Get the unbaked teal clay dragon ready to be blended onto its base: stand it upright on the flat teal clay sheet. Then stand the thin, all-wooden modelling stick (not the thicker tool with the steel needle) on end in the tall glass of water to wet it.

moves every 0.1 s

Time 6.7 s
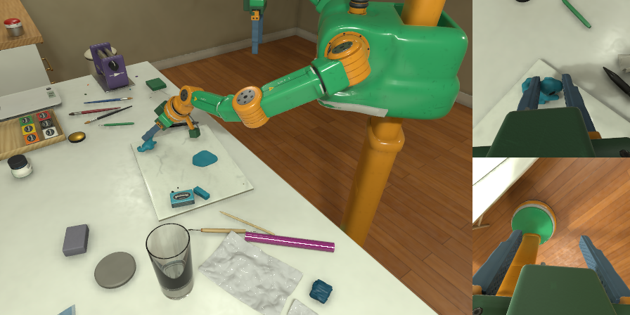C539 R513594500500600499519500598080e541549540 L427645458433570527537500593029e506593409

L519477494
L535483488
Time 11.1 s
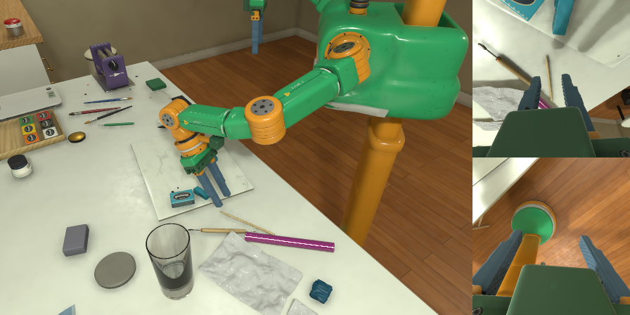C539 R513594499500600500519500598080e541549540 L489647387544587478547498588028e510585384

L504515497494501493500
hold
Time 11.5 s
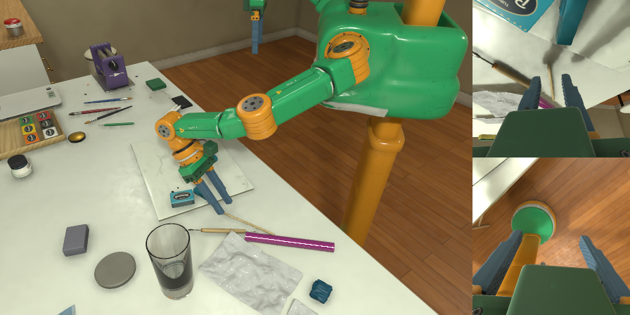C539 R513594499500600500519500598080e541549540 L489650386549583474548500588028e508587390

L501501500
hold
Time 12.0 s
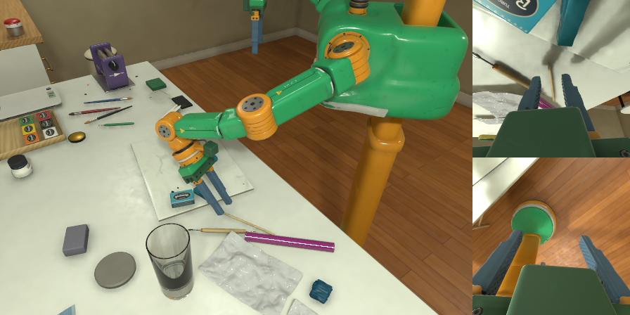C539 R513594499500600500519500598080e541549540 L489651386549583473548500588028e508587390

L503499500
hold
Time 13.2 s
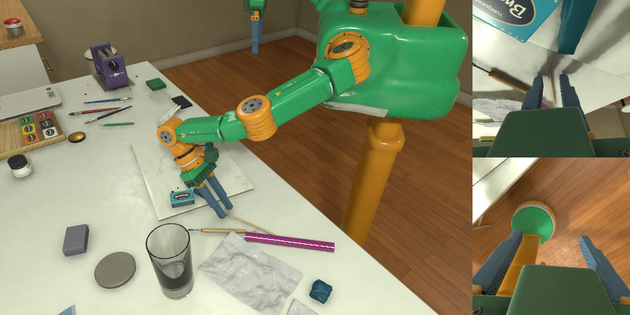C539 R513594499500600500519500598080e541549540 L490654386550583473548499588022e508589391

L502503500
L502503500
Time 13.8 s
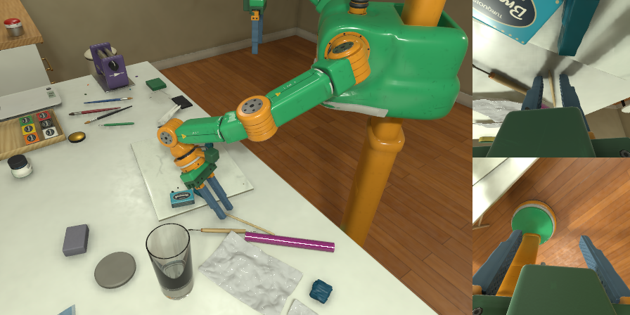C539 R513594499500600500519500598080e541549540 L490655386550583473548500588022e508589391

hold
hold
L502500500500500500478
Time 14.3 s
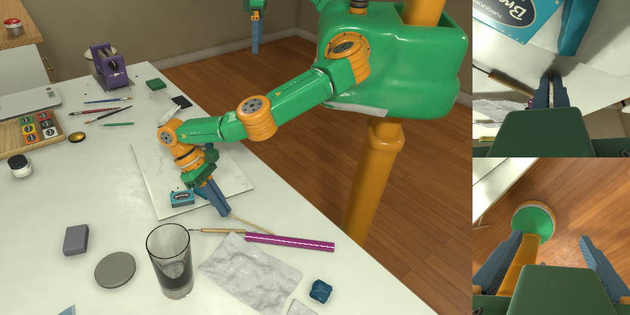C539 R513594499500600500519500598080e541549540 L490655386549583473548500588005e508589391

hold
hold
L501500501
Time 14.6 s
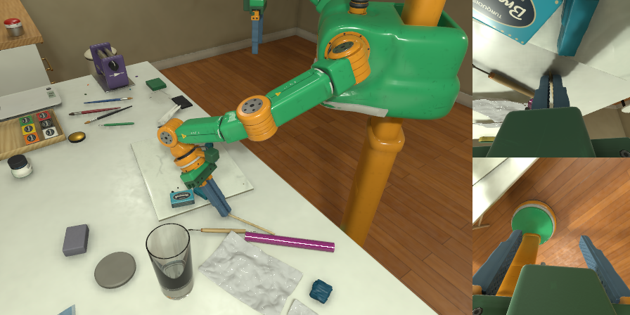C539 R513594499500600500519500598080e541549540 L490655386550583473548500588004e508589391

hold
hold
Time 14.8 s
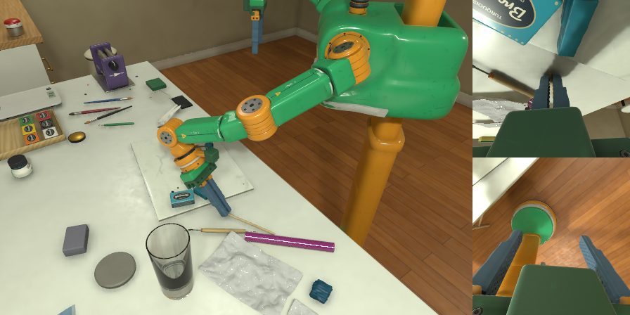C539 R513594499500600500519500598080e541549540 L490655386550583473548500588004e508589392

L501487500501500503500
L499473500502499507500
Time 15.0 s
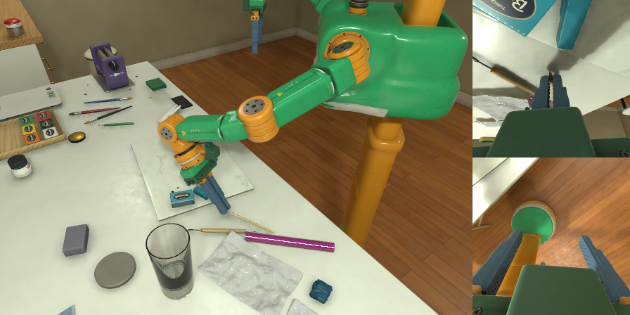C539 R513594499500600500519500598080e541549540 L489651386546585474548501587004e509588389

L498461498504497513500e512473463
L498453496506495517500e518466460
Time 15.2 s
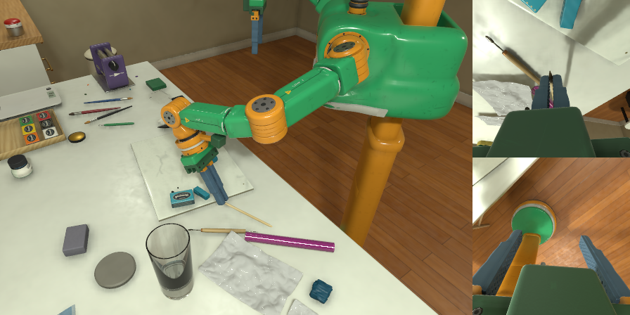C539 R513594499500600499519500598080e541549540 L488642385536591477546504589004e512582380

L497451493507494518500
L494450490507495519500
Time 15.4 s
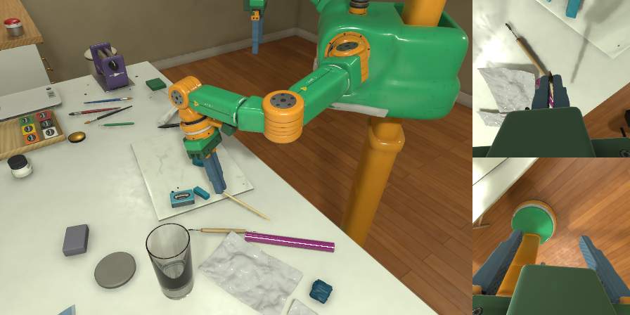C539 R513594499500600500519500598080e541549540 L487630383522596484542505591004e518576372

L492451488507495520500
L490451487506495520500
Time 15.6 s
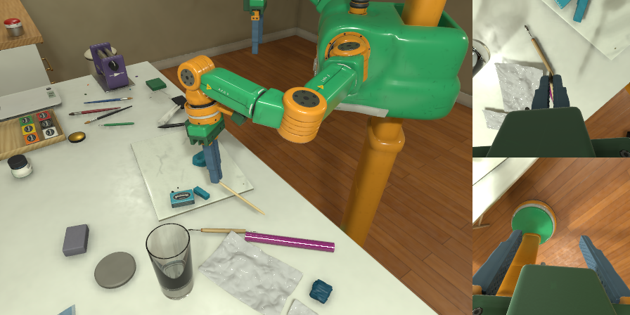C539 R513594499500600500519500598080e541549540 L485619381507599490537507593004e524572366

L490451485506495520500
L489451483507495521500
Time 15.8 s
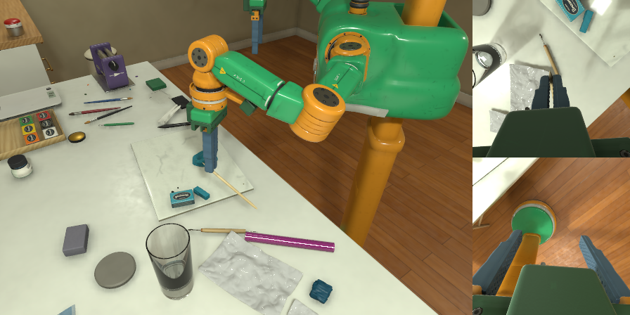C539 R513594499500600500519500598080e541549540 L482609377492600495533507594004e529569363

L487453479507494522500
L485456475507494523500
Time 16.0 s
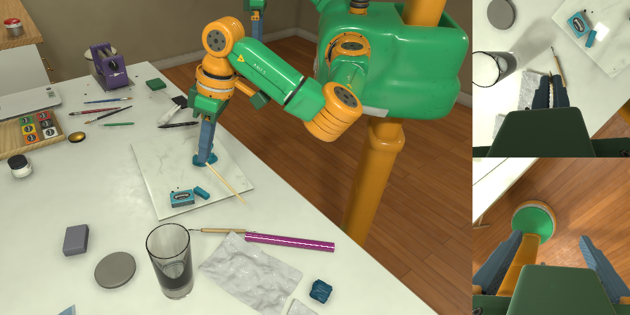C539 R513594499500600500519500598080e541549540 L479598372475597500527507596004e535567360

L483461469507494524500
L481466463507494526500
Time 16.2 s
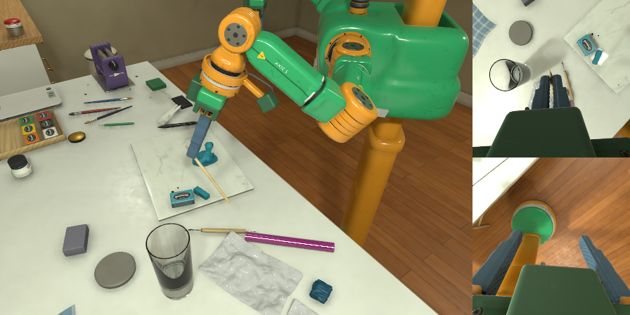C539 R513594499500600499519500598080e541549540 L475590364458591505522505597004e539566359

L479473458507494526500
L479479455507494525500
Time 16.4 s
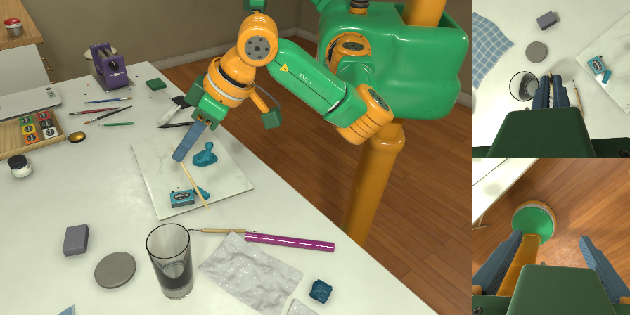C539 R513594499500600499519500598080e541549540 L471585355442581508518503598004e545566357

L481485456506494523500
L483490460504495519500
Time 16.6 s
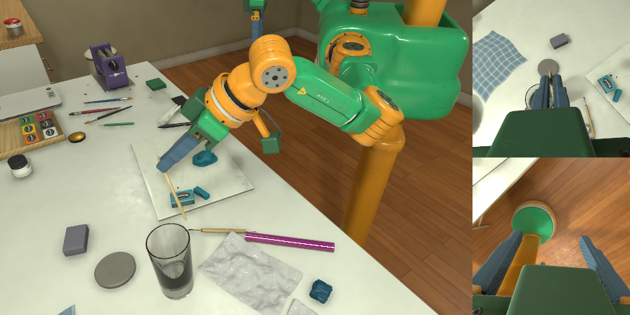C539 R513594499500600500519500598080e541549540 L467583348432573509514501599004e548566357

L489495472502496513500
L495497484501497508500
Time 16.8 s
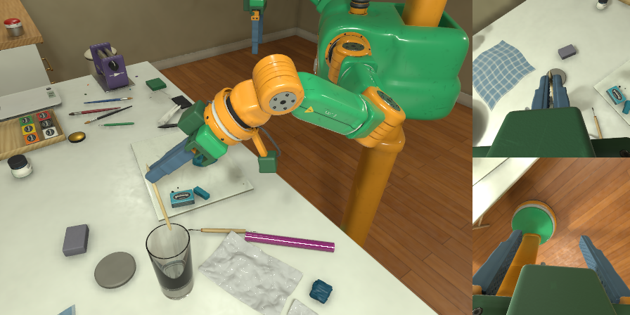C539 R513594499500600500519500598080e541549540 L464582340424564509511500599004e549567357

L499498494
hold
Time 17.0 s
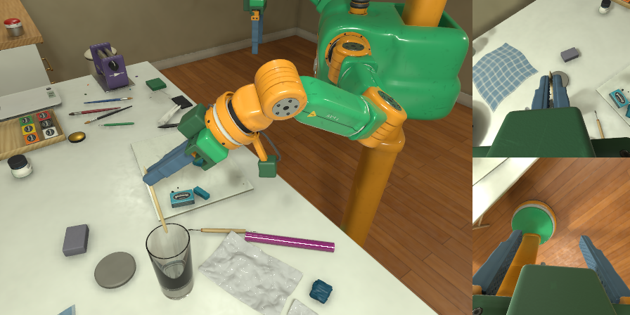C539 R513594499500600500519500598080e541549540 L464582339423563508510500599004e550567357

hold
L501499500
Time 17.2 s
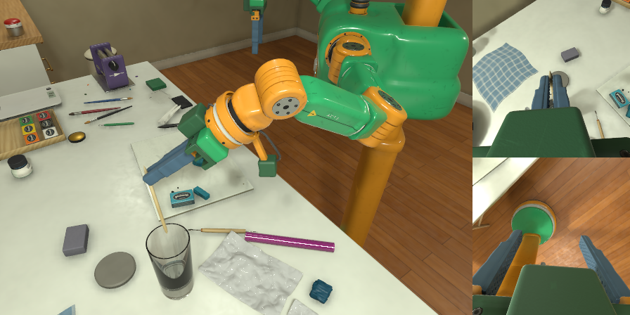C539 R513594499500600500519500598080e541549540 L464582339423563508510500599004e550567357

hold
hold
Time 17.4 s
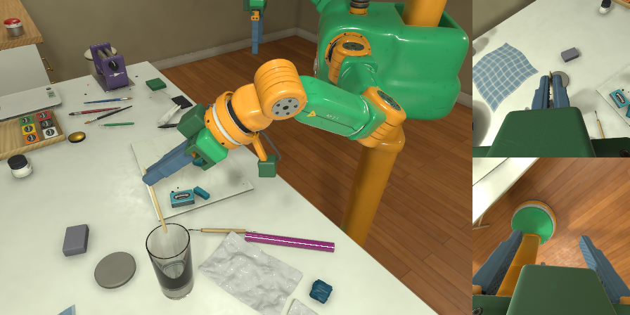C539 R513594499500600500519500598080e541549540 L464582339423563508510500599004e549567357

L502512502
L502526502
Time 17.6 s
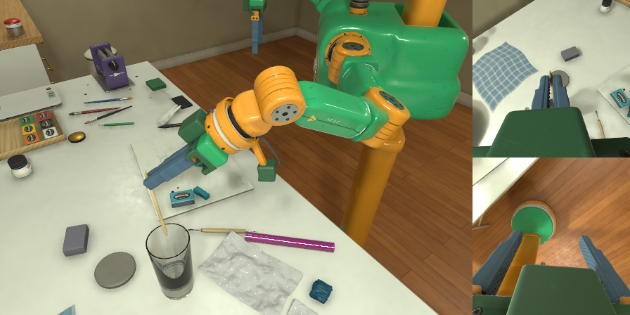C539 R513594499500600500519500598080e541549540 L464585339423563508510500599004e551567356

L502537502
L502544502
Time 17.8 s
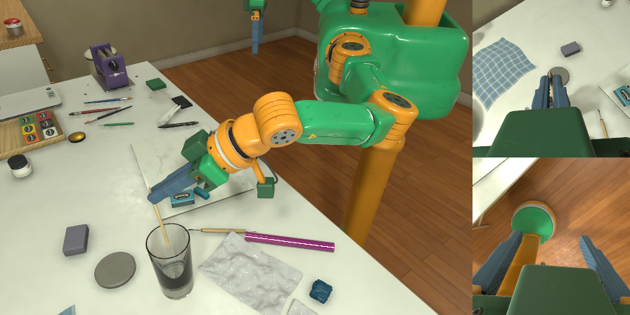C539 R513594499500600500519500598080e541549540 L464594339422563508510500599004e554568356

Re499500499 L502547501e506508500
L502547501
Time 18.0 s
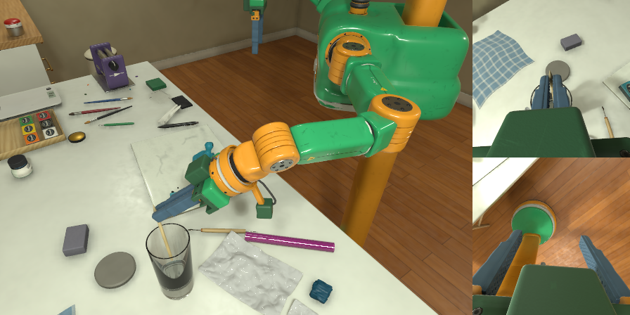C539 R513594499500600500519500598080e541549540 L464605339422562508510500599004e556569356

L501540501
L502533501
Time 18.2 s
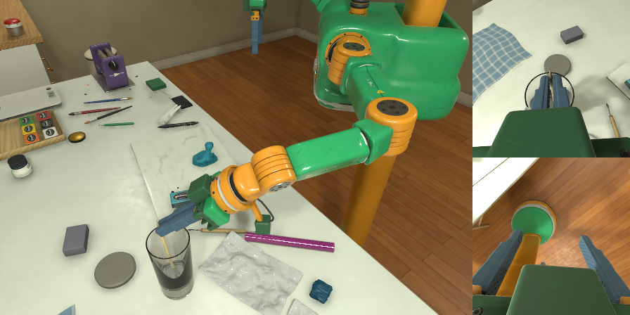C539 R513594499500600500519500598080e541549540 L463614339422563508510500600004e556571356

L502523501
L502514501
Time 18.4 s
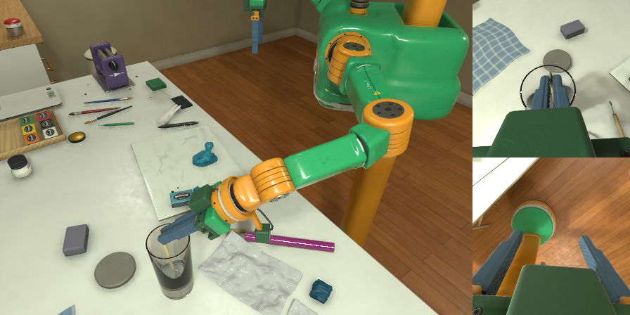C539 R513594499500600500519500598080e541549540 L464618339423563508510500600004e556572356

L502507501
hold
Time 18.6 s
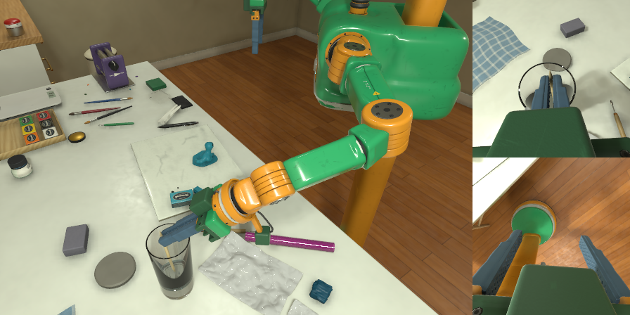C539 R513594499500600500519500598080e541549540 L464619339422563507510500600004e555572356

hold
hold
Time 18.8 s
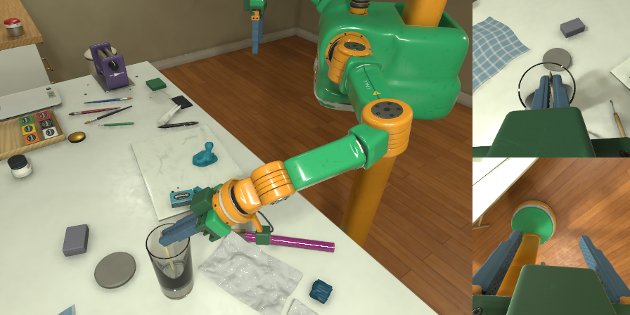C539 R513594499500600500519500598080e541549540 L464619339422563507510500600004e555572356

hold
L501502500
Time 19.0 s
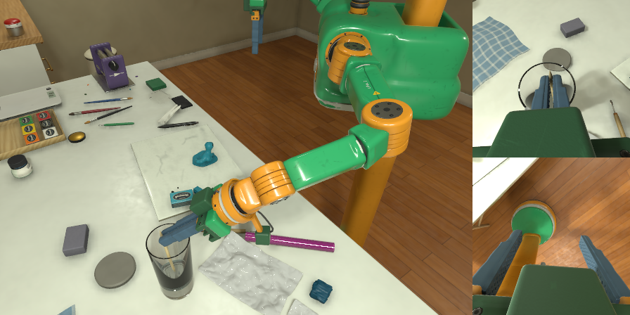C539 R513594499500600500519500598080e541549540 L464619339422563507510500600004e555572356

L501503501
L501500500
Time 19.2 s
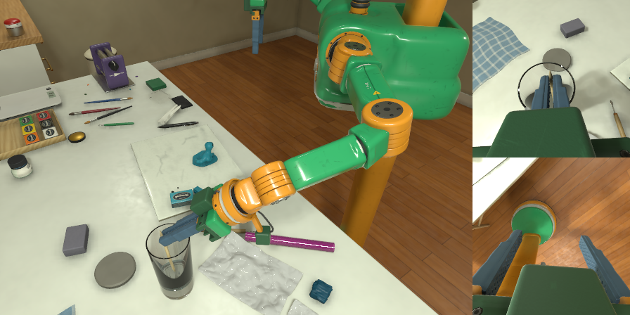C539 R513594499500600500519500598080e541549540 L464619339422563507510501600004e555572356

L501500500
hold
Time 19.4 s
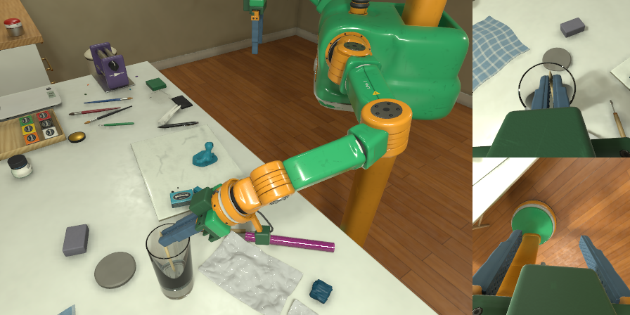C539 R513594499500600500519500598080e541549540 L464619339423563508510500600004e555572356

hold
hold
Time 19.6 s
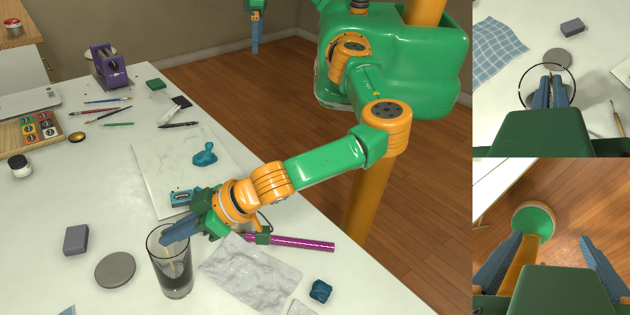C539 R513594499500600500519500598080e541549540 L464619339423563507510500600004e555572356

hold
L501500501500500499510
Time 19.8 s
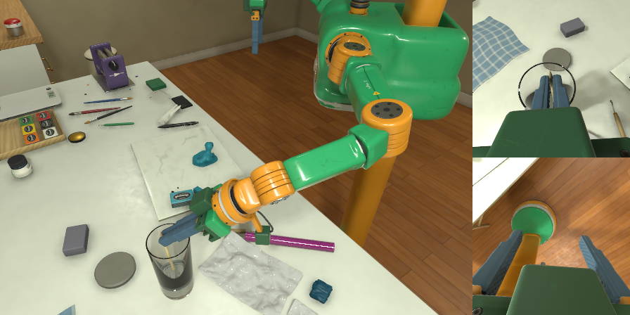C539 R513594499500600500519500598080e541549540 L464619339423563507510500600004e555572356

hold
hold
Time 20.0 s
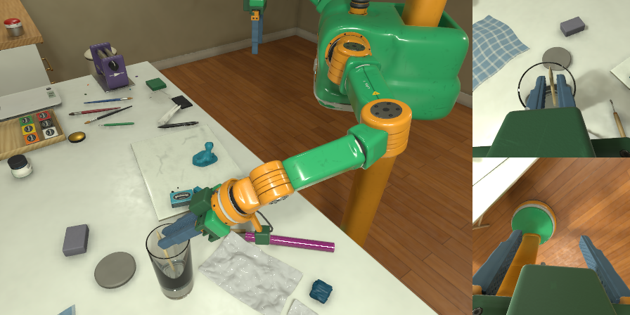C539 R513594499500600500519500598080e541549540 L464619339423564507510500600014e555572356

hold
L503497501
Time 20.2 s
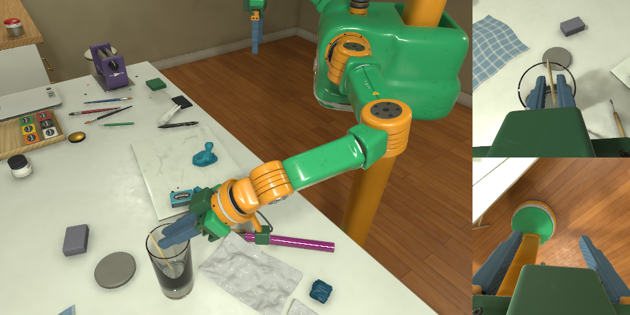C539 R513594499500600500519500598080e541549540 L464619339423564508510500600014e555572356

L508489500
L515478499
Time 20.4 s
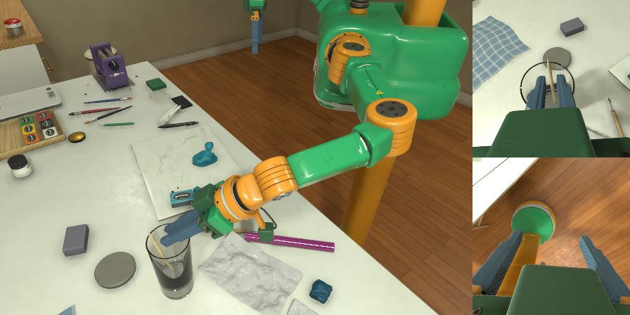C539 R513594499500600500519500598080e541549540 L466616339423564507510500600014e557571356

L522467498
L527459498500500500540
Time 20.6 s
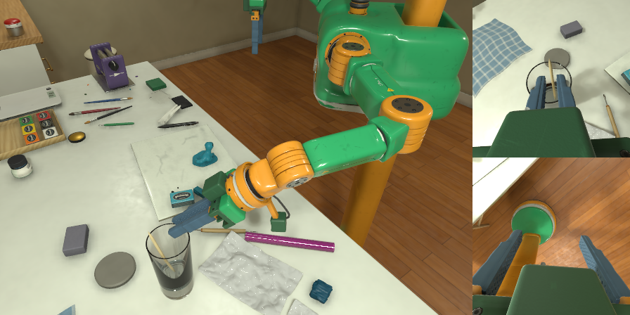C539 R513594499500600500519500598080e541549540 L470611338423564507510500600014e561570357

L528459499500501500540
L524465499500501500540
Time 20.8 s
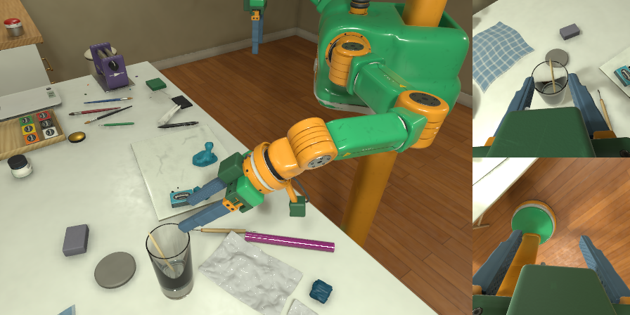C539 R513594499500600500519500598080e541549540 L477599338423564507510501600057e566568357

L516476500501500501533
L509487500
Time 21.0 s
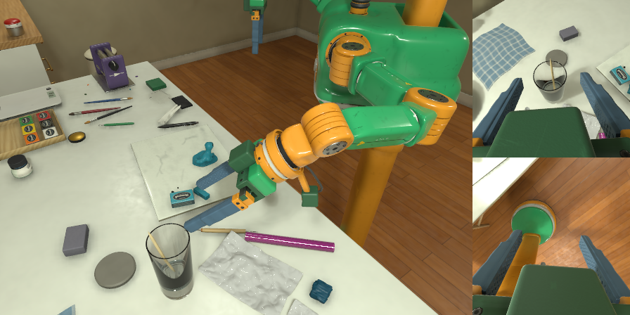C539 R513594499500600500519500598080e541549540 L480595338423564507510500600080e569567358

L503495500500501500500
L501498501
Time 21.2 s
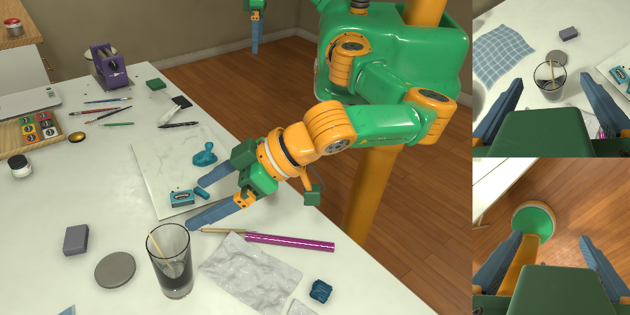C539 R513594499500600500519500598080e541549540 L480595338423564508510500599080e569567358

hold
hold
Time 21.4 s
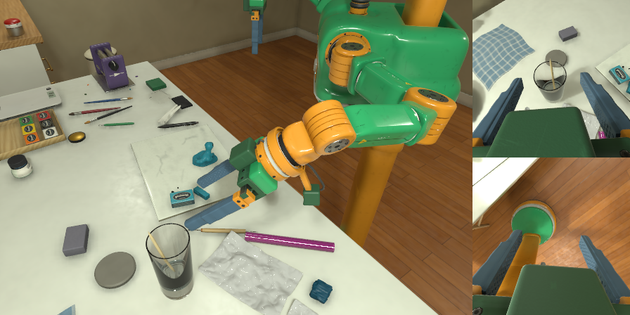C539 R513594499500600500519500598080e541549540 L480594338423564508510500599080e569567358

hold
hold
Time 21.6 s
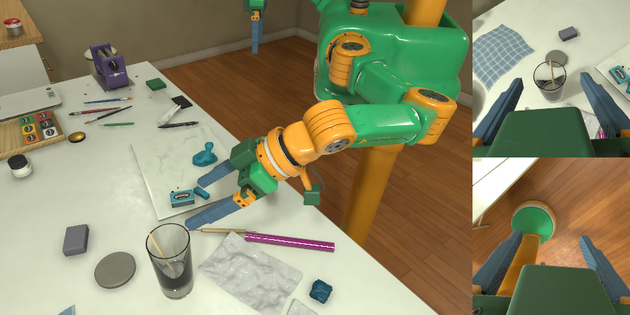C539 R513594499500600500519500598080e541549540 L480594338423564508511500599080e569567358

hold
hold
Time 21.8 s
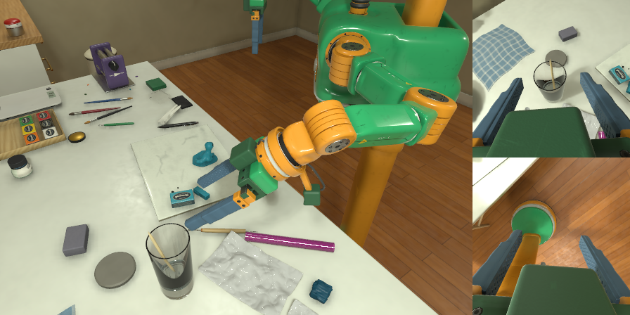C539 R513594499500600500519500598080e541549540 L480594338423564508510500599080e569567358

hold
hold
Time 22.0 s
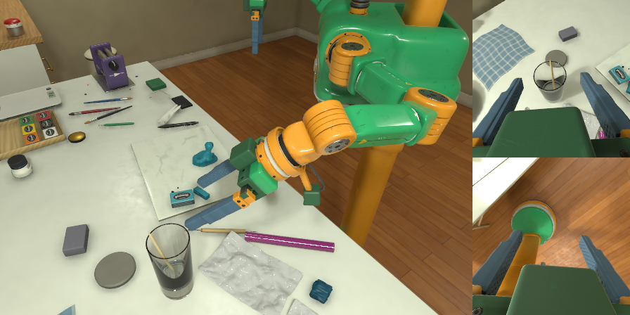C539 R513594499500600500519500598080e541549540 L480594338423564508511500599080e569567358

hold
hold
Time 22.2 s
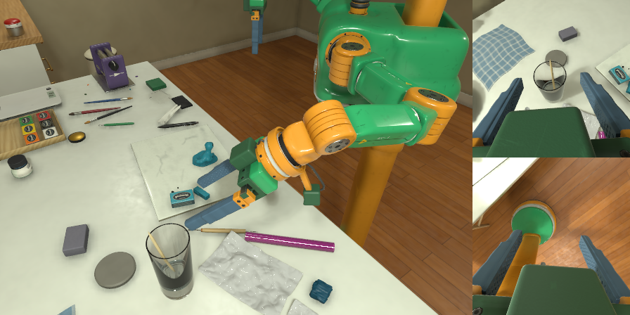C539 R513594499500600500519500598080e541549540 L480594338423564508511500599080e569567358

hold
hold
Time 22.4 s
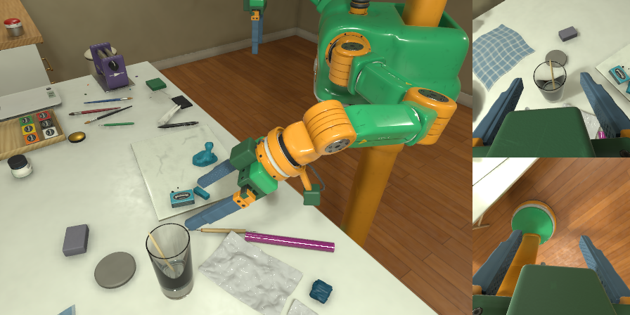C539 R513594499500600500519500598080e541549540 L480594338423564508511500599080e569567358

hold
hold
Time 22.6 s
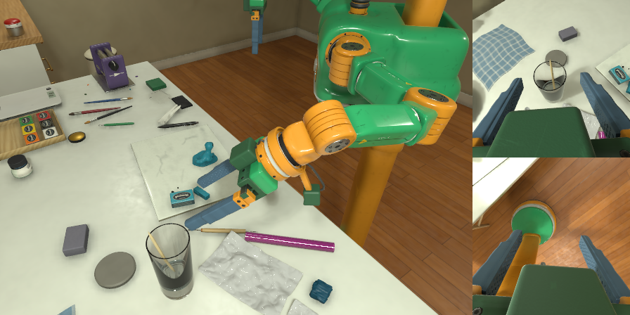C539 R513594499500600500519500598080e541549540 L480594338423564508511500599080e569567358

done
